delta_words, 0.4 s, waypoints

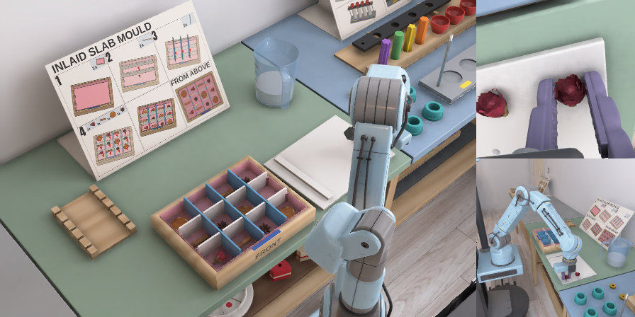R 352 1212 1240, 0 100 0, 65 0 -76, 22. Base. Camera 2014, 0 71 70, 100 0 0

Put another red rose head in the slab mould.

R left 30 up 60 near 10 tipaway 0 close 4 B500500500
